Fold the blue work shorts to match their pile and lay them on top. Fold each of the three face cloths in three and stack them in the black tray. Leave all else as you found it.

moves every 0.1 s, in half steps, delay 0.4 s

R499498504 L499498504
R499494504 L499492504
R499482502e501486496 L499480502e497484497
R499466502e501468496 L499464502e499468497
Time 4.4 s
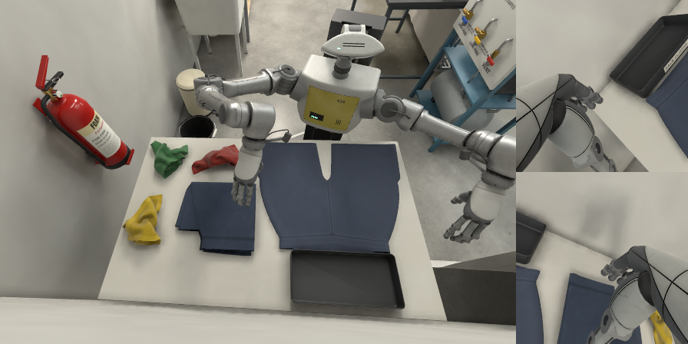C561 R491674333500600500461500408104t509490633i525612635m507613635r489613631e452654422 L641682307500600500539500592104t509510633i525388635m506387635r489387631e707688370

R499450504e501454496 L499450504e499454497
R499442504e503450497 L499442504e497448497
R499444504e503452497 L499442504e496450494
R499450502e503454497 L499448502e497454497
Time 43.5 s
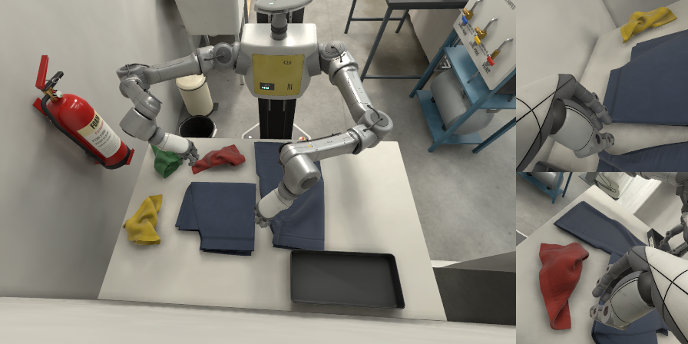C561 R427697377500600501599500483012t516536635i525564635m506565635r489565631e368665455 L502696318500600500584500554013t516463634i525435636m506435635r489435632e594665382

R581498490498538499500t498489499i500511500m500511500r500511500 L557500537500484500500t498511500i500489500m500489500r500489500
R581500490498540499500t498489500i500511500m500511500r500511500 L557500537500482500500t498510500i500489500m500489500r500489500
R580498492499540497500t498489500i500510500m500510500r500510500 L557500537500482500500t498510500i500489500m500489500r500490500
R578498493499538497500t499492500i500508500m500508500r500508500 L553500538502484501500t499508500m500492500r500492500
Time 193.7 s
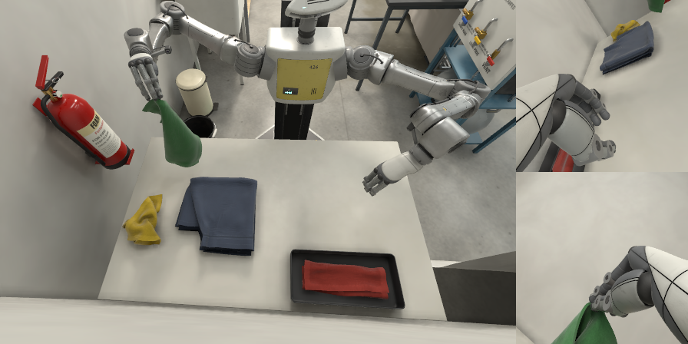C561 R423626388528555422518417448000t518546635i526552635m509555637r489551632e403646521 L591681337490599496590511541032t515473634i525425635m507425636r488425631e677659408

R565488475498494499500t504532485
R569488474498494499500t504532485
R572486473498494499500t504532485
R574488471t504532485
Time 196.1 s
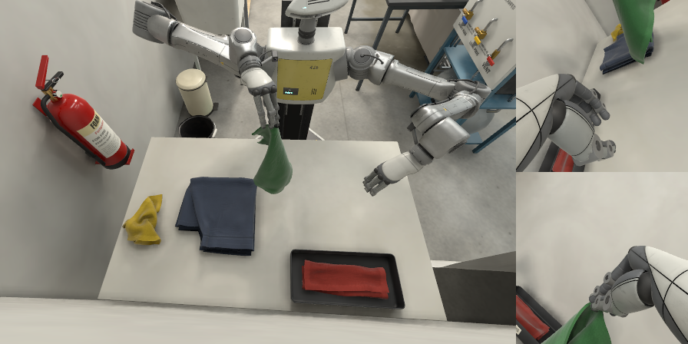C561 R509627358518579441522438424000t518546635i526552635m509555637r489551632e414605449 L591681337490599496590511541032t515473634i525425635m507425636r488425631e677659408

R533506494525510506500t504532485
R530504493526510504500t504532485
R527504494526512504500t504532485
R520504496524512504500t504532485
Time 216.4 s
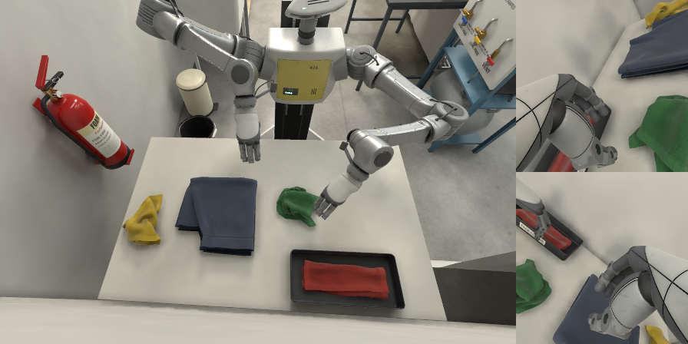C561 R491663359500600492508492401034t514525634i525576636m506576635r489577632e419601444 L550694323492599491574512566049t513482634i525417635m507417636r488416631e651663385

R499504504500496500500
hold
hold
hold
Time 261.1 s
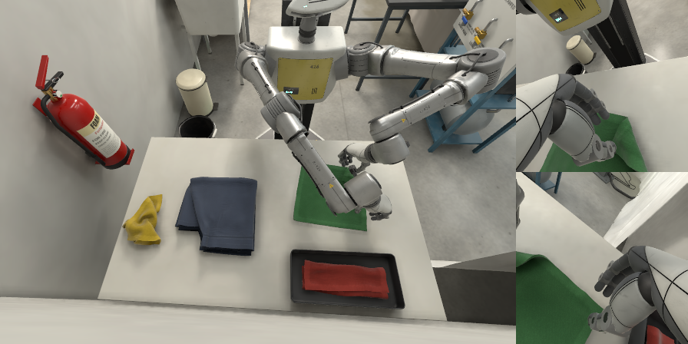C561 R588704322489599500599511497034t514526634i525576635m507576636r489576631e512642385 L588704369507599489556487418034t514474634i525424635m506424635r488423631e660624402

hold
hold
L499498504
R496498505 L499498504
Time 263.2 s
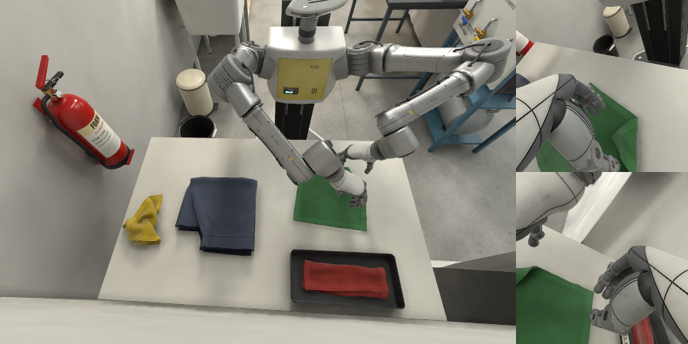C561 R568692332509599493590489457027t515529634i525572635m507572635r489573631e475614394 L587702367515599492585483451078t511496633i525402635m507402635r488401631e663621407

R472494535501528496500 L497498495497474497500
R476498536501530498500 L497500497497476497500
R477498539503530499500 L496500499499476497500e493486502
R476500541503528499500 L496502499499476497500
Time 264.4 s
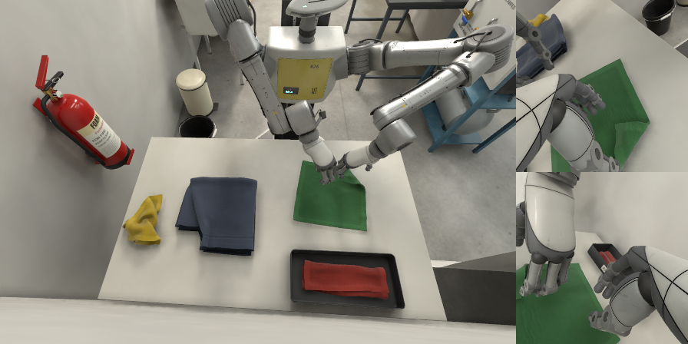C561 R552691354510599487546484412028t515529634i525572635m507573635r489573631e482584419 L586705364524597501597476502079t511496633i525402635m507402635r488401631e661614410

R489522549507532504500e546492515 L492512498499480497500
R490524549507532504500e548494513 L492512498499480497500
R492528550507532504500e551498510 L492514499501482496500
R497528549509532505500e550502508 L492512499501484496500
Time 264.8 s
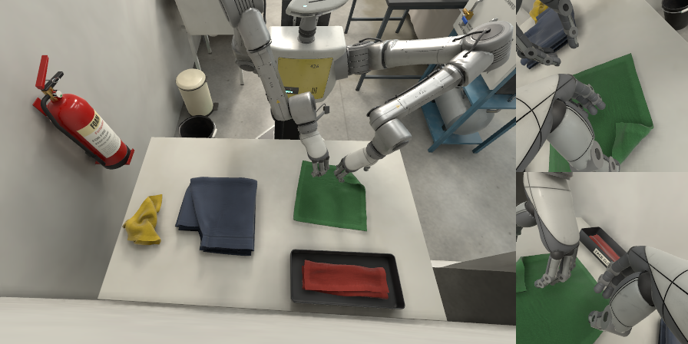C561 R548694364507599489524487404028t515529634i525572635m507573635r489573631e489580424 L585707363527596505595473516079t511496633i525402635m507402635r488401631e659612409

R498526546509530505500e546504502 L492512499501484498500
R499522537508524502500e536508499 L494510500501488498500
R500518527506518502500e528506496 L496506501501492498500
R500510515e516506497
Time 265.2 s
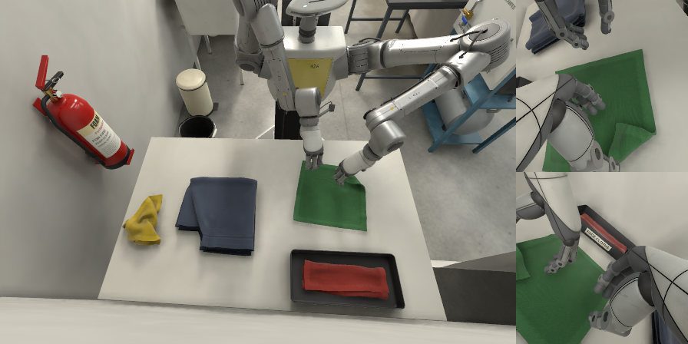C561 R547699372503600492505492400028t515529634i525572635m507573635r489573631e496579426 L584710362528596509592471527079t511496633i525402635m507402635r488401631e656611408

R499502508501502503500e507504498 L497500501498498499500
R497498503e501502498
Re501502498
hold
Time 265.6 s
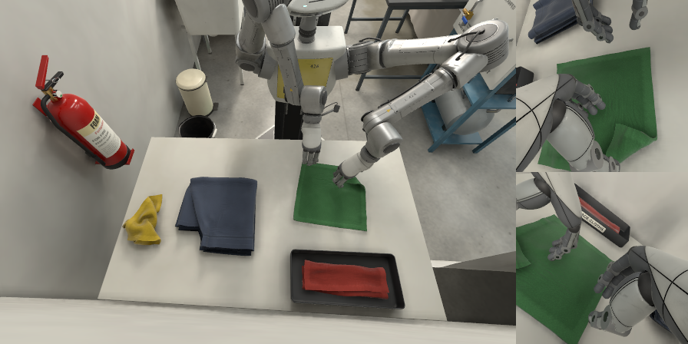C561 R547704379500600497489497401028t515529634i525572635m507573635r489573631e504580426 L583712362528595511589469534079t511496633i525402635m507402635r488401631e653610406

hold
L499506502
L499516504
L499526504
L501530503
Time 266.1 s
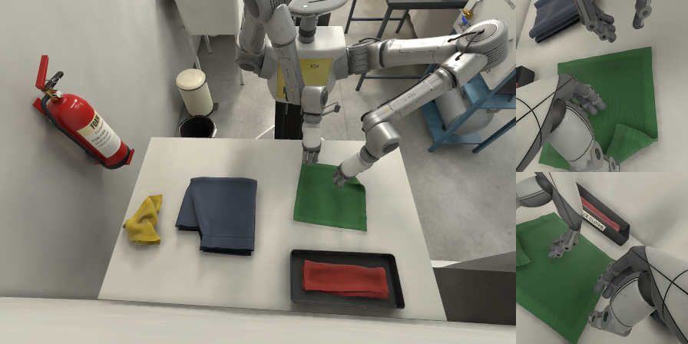C561 R547704379499600497489497401028t515529634i525572635m507573635r489573631e504580427 L583712362528595511589470535079t511496633i525402635m507402635r488401631e653610407

L506530506e508524488
L514528509e523534493
L524518512e530530503
L531508514
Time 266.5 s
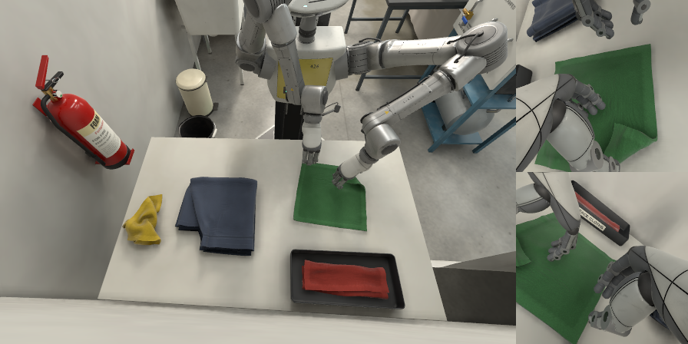C561 R547704379499600497489497401028t515529634i525572635m507573635r489573631e504580427 L583715362528595511589470535079t511496633i525402635m507402635r488401631e653611405

L534500517
L536498518
L537498516
L537496516
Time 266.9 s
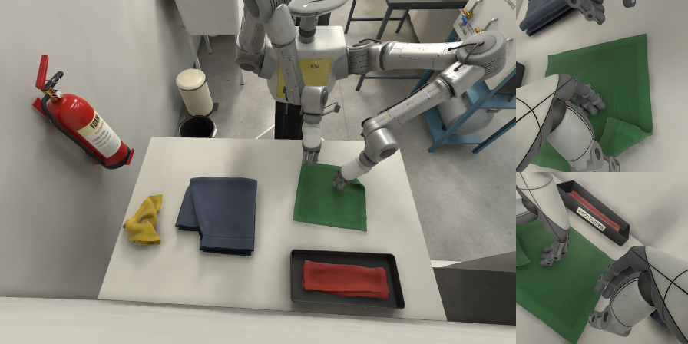C561 R547704379499600497489497401028t515529634i525572635m507573635r489573631e504580426 L587721363528595511589470535079t511496633i525402635m507402635r488401631e658617406

L534492517
L532486517e536518531
L533484515e536518532
L535484515
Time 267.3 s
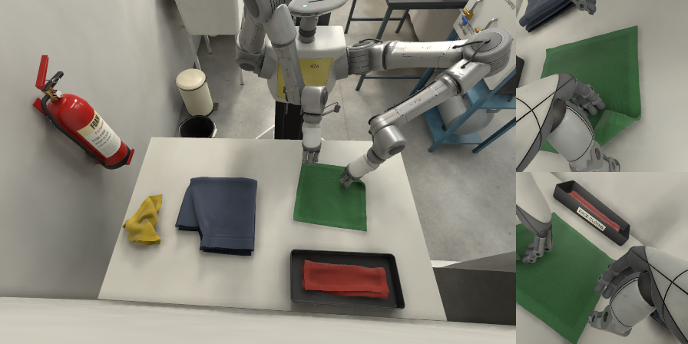C561 R547704379499600497489497401028t515529634i525572635m507573635r489573631e504580426 L595721367528595511589470535079t511496633i525402635m507402635r488401631e665618412

L534484517
L532486517
L533488515
L535488515
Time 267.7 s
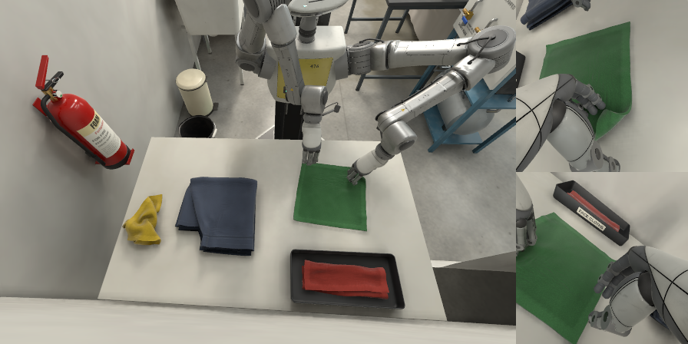C561 R547704379499600497489497401028t515529634i525572635m507573635r489573631e504580426 L602719369528595511589470535079t511496633i525402635m507402635r488401631e673621419

L535490515
L534490517
L532492517
L531494514
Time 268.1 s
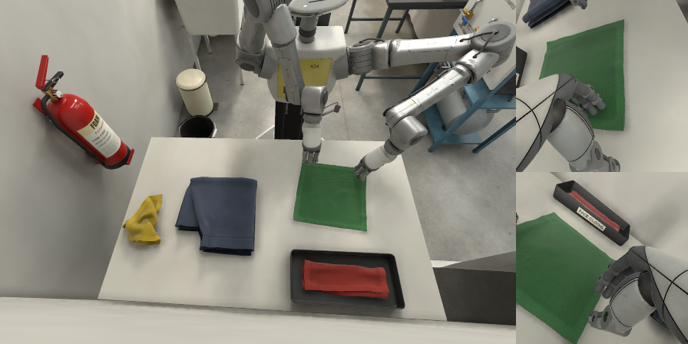C561 R547704379499600497489497401028t515529634i525572635m507573635r489573631e504580426 L610716372528595511589470535079t511496633i525402635m507402635r488401631e678622427

L524496512
L516496509
L508496507
hold
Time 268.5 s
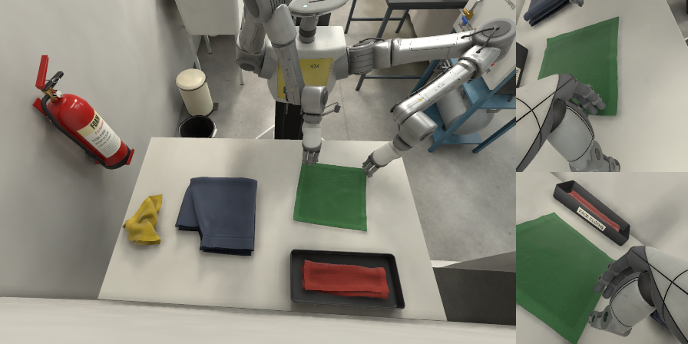C561 R547704379499600497489497401028t515529634i525572635m507573635r489573631e504580426 L617715375528595511589470535079t511496633i525402635m507402635r488401631e683625434

hold
hold
hold
hold
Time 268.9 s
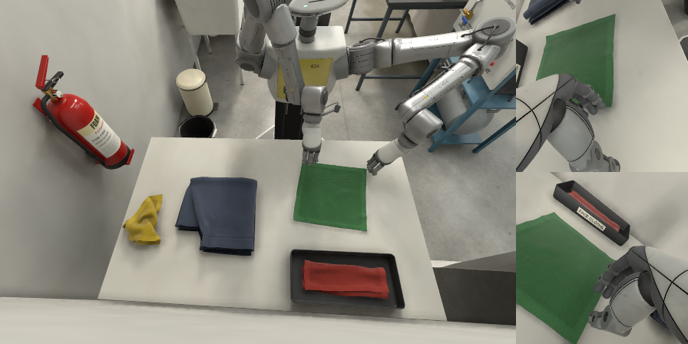C561 R547704379499600497489497401028t515529634i525572635m507573635r489573631e504580426 L620714377528595511589470535079t511496633i525402635m507402635r488401631e685626437

L498498499
hold
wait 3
R499498497 L498498499 B498500500
R499498491 L496498492 B496500500
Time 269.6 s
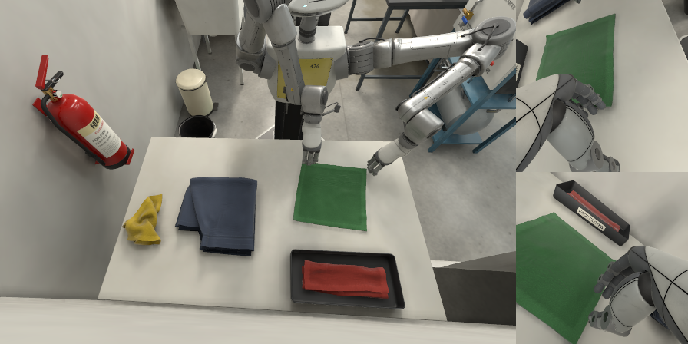C561 R547704379499600497489497401028t515529634i525572635m507573635r489573631e504580426 L620714376528595511589470535079t511496633i525402635m507402635r488401631e684625437

R496498486 L496496486 B492500500
R495498482 L496496480 B489500501
R495498477 L497498476e483488474 B487500501
R497498476 L496498473 B486500501
R496500472 L495498471 B485500501
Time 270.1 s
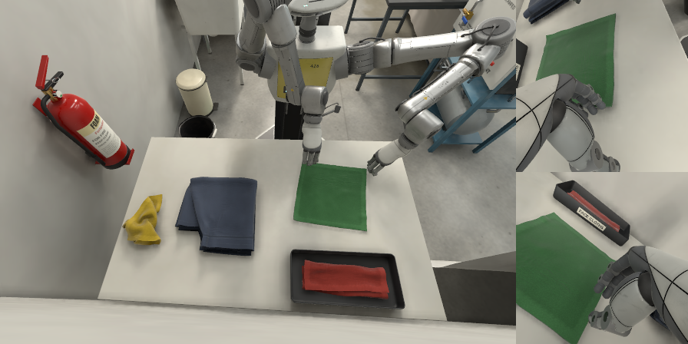C561 R547704379499600497489497401028t515529634i525572635m507573635r489573631e504580427 L620714376528595511589470535079t511496633i525402635m507402635r488401631e684625437

R494500473 L495498471 B485500501
R495498475e501506492 L495498475 B486500500
R497498478 L497498478 B488500500
R497498482 L497498482 B491500501
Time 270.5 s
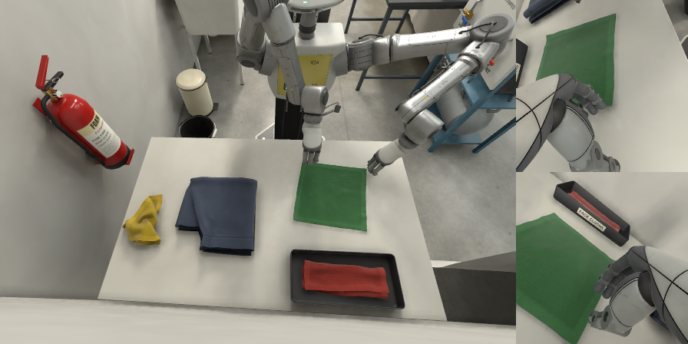C561 R547704379499600497489497401028t515529634i525572635m507573635r489573631e503582430 L620714376528595511589470535079t511496633i525402635m507402635r488401631e681623438

R497498489 L498498487 B494500501
R497500495 B496500500
hold
R497498501
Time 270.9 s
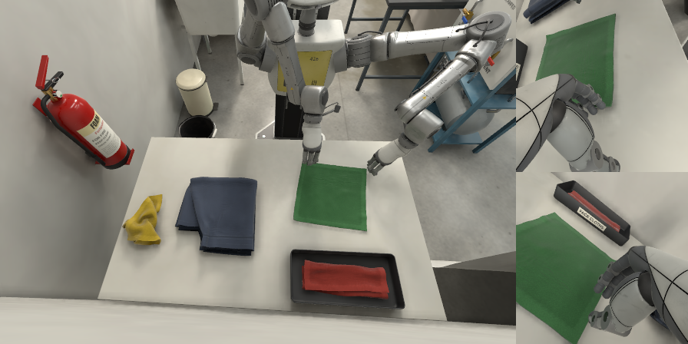C561 R547704379499600497489497401028t515529634i525572635m507573635r489573631e503583434 L620714376528595511588470535079t511496633i525402635m507402635r488401631e679623439

hold
hold
hold
Re495506490 L495496503499496502500t500497500m500501500r500501500
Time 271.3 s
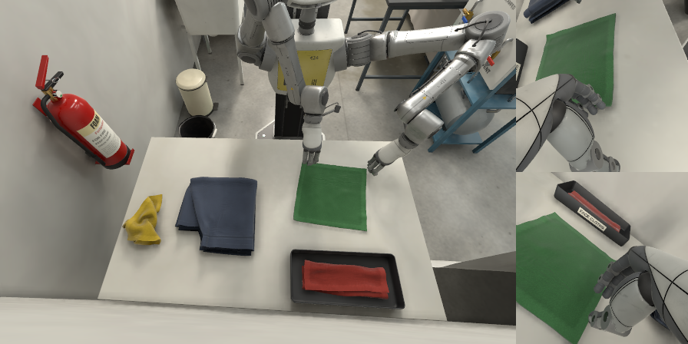C561 R547704379499600497489497401028t515529634i525572635m507573635r489573631e503583434 L620714377528595511589470535079t511496633i525402635m507402635r488401631e679623440

R499500502 L493494502497492503500t501493500i500504500m500504500r500505500
R499504502500498500500e483514480 L491492501496486505500t501491501i500508500m500508500r500508500
R501506503e480516477 L489490501496482507500t502490501i500510500m500510500r500510500
R501506504e479516474 L485490500496478507500t502489500i500510500m500511500r500510500
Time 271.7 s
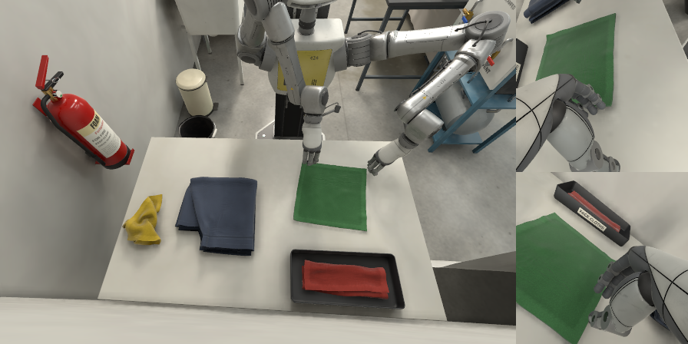C561 R547704379499600497489497401028t515529634i525572635m507573635r489573631e503583434 L620714376528595511588470536078t511496633i525402635m507402635r488401631e679623440

R501506504501498498500e483516476 L484490499496478507500t502490500i500510500m500510500r500510500
R501506503e482516477 L483492501496478507500t501491500i500511500m500510500r500511500
R501506503500498500500e484518478 L483492501495478509500t501491500i500511500m500510500r500511500
R501506503e486518479 L484492499493476508500t500498500i500502500m500501500r500505500
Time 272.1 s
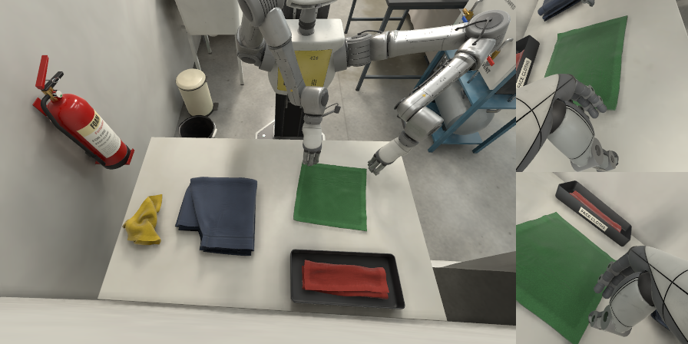C561 R547705379499600497490497401028t515529634i525572635m507573635r489573631e499586430 L618713376522597512584475547055t513484634i525412635m507413635r488413631e681623442

R501508504e486520477 L484494499494476506500t501489497i499507498m500504499r500503500
R501508503e486520477 L484496499494478506500t500499500i500503500m500503500
R501508503e486520479 L481498500496478507500i500501500m500501500
R501506503e488518479 L482498498494476506500t500491498i500505499m500502499
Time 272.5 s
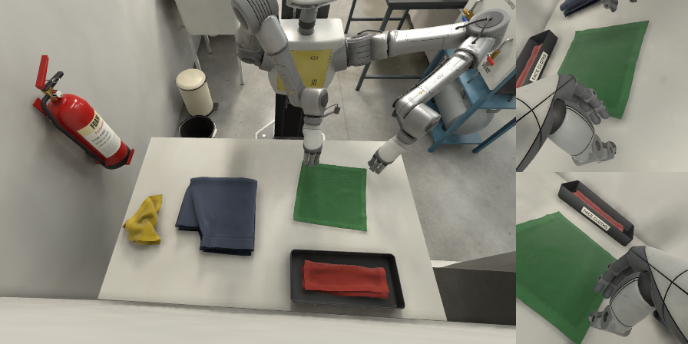C561 R548707379499600497492497400028t515529634i525572635m507573635r489573631e496589426 L615712375515598511577481561033t515474634i525424636m507424635r488425631e682623444

R503506505e488518479 L479498500494474506500t500501500i500501500m500501500
R503506505e488518479 L477498499492472506500t500496499i500502500
R501508504e487520481 L475500498492472506500t500489498i499506499m500504500
R501506503e494514487 L474500496490470505500t499502501i500499500m500499500
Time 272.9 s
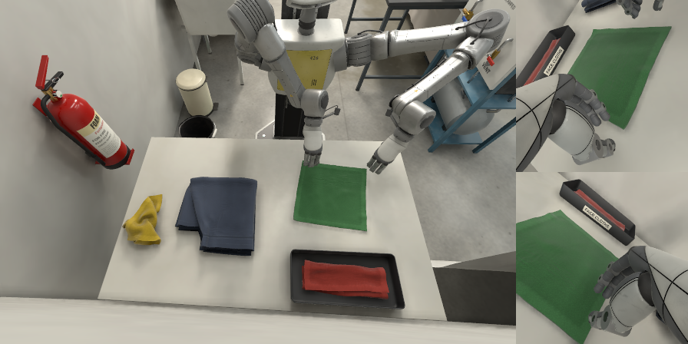C561 R549708380499600498492497400028t515529634i525572635m507573635r489573631e493592422 L611712375509599510566487574026t515469633i525428635m506426635r488426631e683625445

R501506504e501510492 L473502498490470505500t499507502i501496501m500499501
R503506505e504508493 L473502498490472505500m500499501
R501508504e505508491 L475504498490474505500
R501508503e505510491 L480504498492478504500
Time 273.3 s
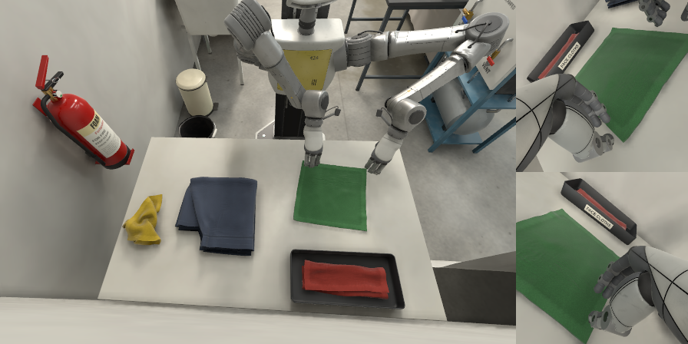C561 R549710380499600498492497400028t515529634i525572635m507573635r489573631e491595419 L606712374504600505550493586015t517462632i524433634m506429635r488426631e683627444

R501510503e506510489 L484506499495482503500
R499514502e506514489 L487508500495488503500
R499520502e505518485 L493512502
R499530504e503528478 L497524503
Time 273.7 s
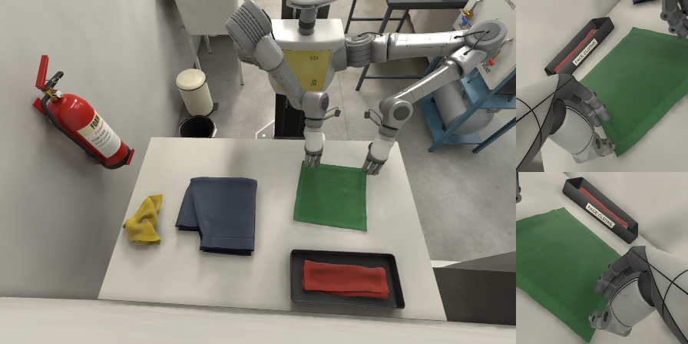C561 R550712380499600497492497400028t515529634i525572635m507573635r489573631e492597418 L602713373500600499534501594027t515471634i525427635m506428636r488426631e682630439

R499536502e496540467 L499534502
R497536501e489546463 L499536502
R497528501e487542469 L497530501
R497514503e491526482 L497516503
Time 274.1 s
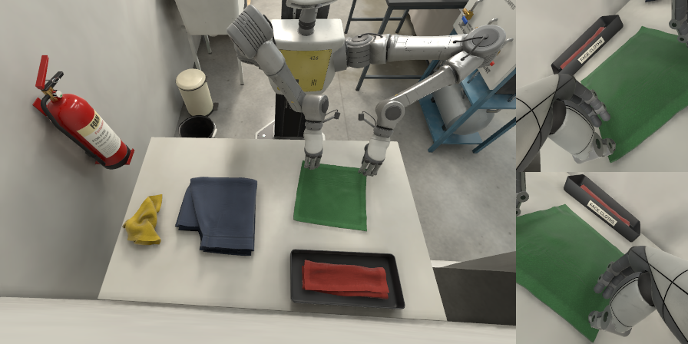C561 R550716381499600497492497400028t515529634i525572635m507573635r489573631e493600415 L600716372499600497529503596027t515471634i525427635m506428636r488426631e682632436

Re496510492
hold
R499498502
hold
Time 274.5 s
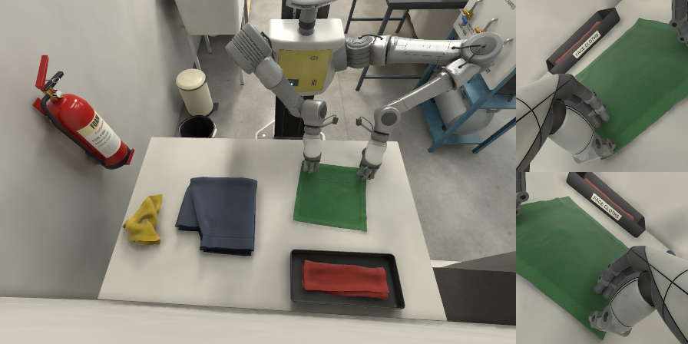C561 R550722380499600498492498400028t515529634i525572635m507573635r489573631e491607410 L600722372499600497529503596027t515471634i525427635m506428636r488426631e681635434

hold
R498500499
hold
R500500500 L499498502
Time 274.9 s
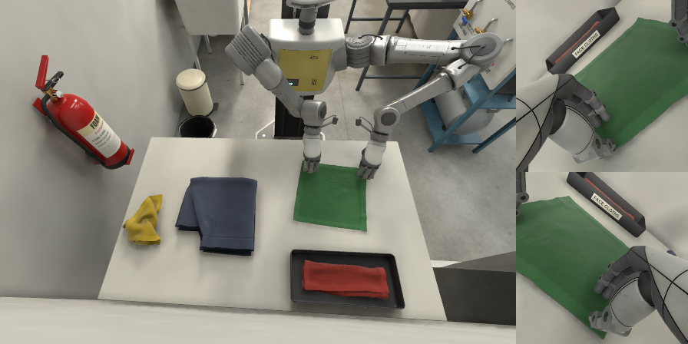C561 R550722380499600497492497400028t515529634i525572635m507573635r489573631e491608409 L600722372499600497529503596027t515471634i525427635m506428636r488426631e681636434

hold
R499498502
hold
R497500501 L497500501
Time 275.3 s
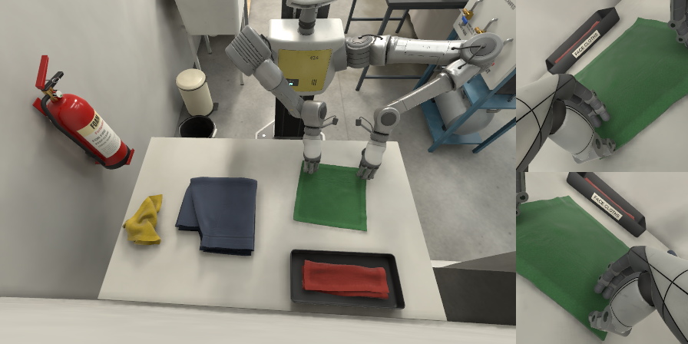C561 R550722380499600497492497400028t515529634i525572635m507573635r489573631e491608409 L600722372499600497529503596027t515471634i525427635m506428636r488426631e681636434

R497506501 L498506499
R499512504 L497512497
R499514504 L497514497
R499510504 L498510499
hold
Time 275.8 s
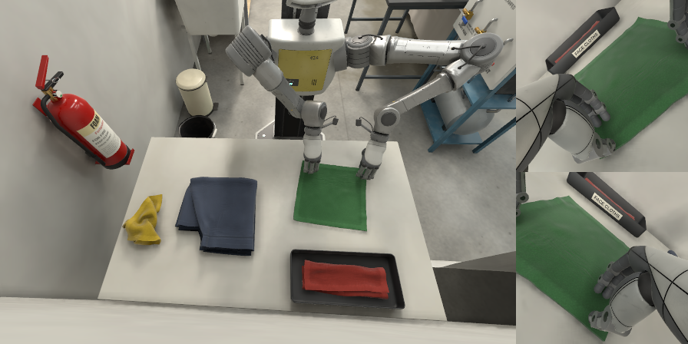C561 R550723380499600497492497400028t515529634i525572635m507573635r489573631e491608409 L600723372499600497529503596027t515471634i525427635m506428636r488426631e681636433

hold
hold
Lm500499500
R498500499t500503500i500498500m500497500r500497500 L497500501t501495500i500504500m500504500r500503500
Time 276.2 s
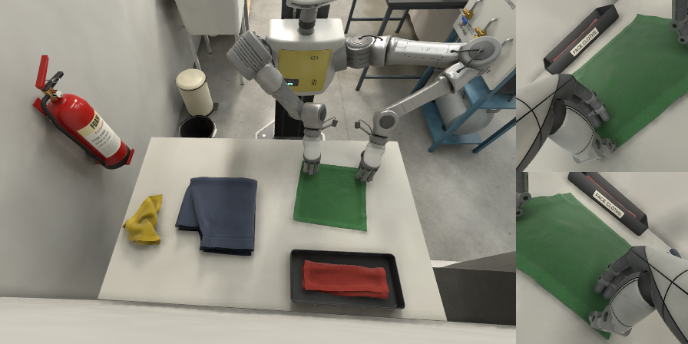C561 R550725380499600497492497400027t515529634i525572635m507573635r489573631e491610408 L600725372499600497529503596027t515471634i525427635m506428636r488426631e681637432

R499502497t501504500i500496500m500495500r500495500e490512493 L496502499t501494500i500505500m500505500r500505500
R497502495m500495500r500495500e483520488 L497502495i500505500m500506500
R497502495t501504500i500496500m500495500r500495500e481524486 L497502495t501495500i500505500m500506500r500505500
R498502493i500496500m500495500r500495500 L497502495t501495500i500505500m500506500r500505500
R498502493t500503500i500496500m500495500r500495500 L497502495i500505500m500506500r500505500
R498502493t501503500i500496500m500495500r500495500 L497502497t501495500i500506500m500506500r500505500
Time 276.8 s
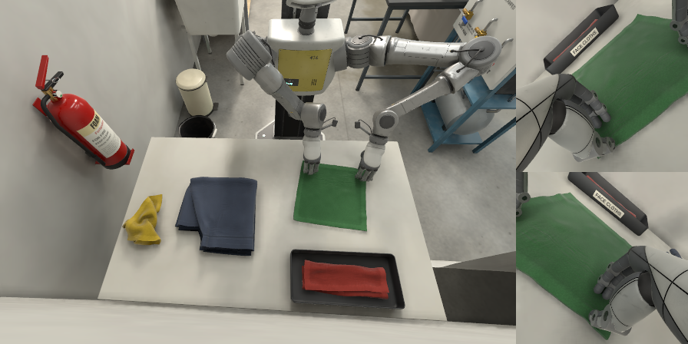C561 R550725380500600498492498400022t515531634i525570635m507569635r489569631e490612407 L600725371499600497529503596019t516467634i525431636m506432636r488430631e681637432

R497502495t501504500i500496500m500495500r500495500 L497502497t501495500i500506500m500506500r500505500
R497502495i500496500m500495500r500495500 L497502495t501495500i499506500m500506500r500505500
R497502495t501504500i500496500m500495500r500495500 L497502495t501494500i499506500m500506500r500505500
R497502495t501504500i500496500m500495500r500495500 Lt500498499i500507499m500506499r500505500
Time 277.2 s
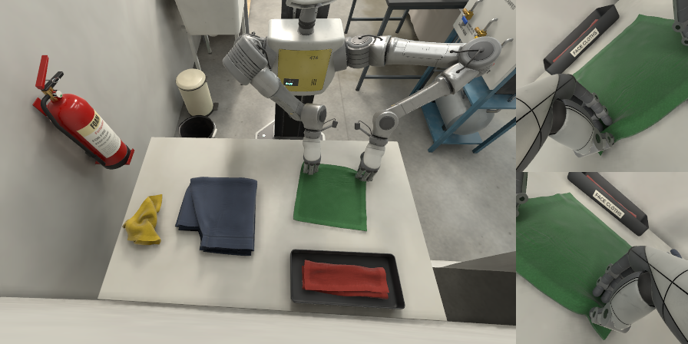C561 R550725379499600498492498400013t516534634i525564635m507563635r489563631e488614406 L599725370499600497529503596008t516462635i525437636m506439636r488436631e680637431

Rt501504500i500496500m500495500r500494500 L498504499t501491497i499505498m500504498r500506500
Rt501505500i500496500m500494500 Lt502481494i498509496m499507496r500506500
Rt500501500i500495500 Lt503472490i497512495m499508496
Ri500495500m499498499 Lt504470489i497513495m499509496
